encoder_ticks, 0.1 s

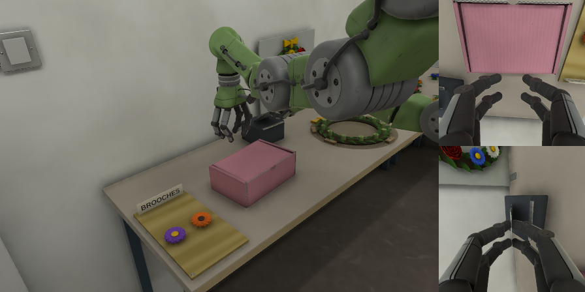R joints 2 -15 41 78 160 59 -10, 653 -232 131, 80 -9 -59, -58 7 -81, 0, tips 18 -7 146, 18 5 146, -18 5 146, -18 -7 146. L joints -20 37 26 39 135 127 68, 621 -3 131, 0 0 -100, -4 100 0, 35, tips 18 25 146, 18 -25 147, -18 -25 146, -18 25 147. Torso joints 718. Base. Camera -17 548 516, 71 -55 -45, -64 -76 -8
2069,1879,2517,2937,3863,2720,1934,0,18,-7,146,18,5,146,-18,5,146,-18,-7,146,1815,2471,2341,2489,3584,3490,2819,35,18,25,146,18,-25,147,-18,-25,146,-18,25,147,718,0,0,2048

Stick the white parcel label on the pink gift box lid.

2044,1830,2553,2993,3824,2774,1941,0,18,-1,144,18,-3,142,-18,-2,143,-18,1,143,1815,2470,2343,2490,3583,3490,2818,34,18,25,147,18,-26,147,-18,-25,146,-18,25,147,718,0,0,2048
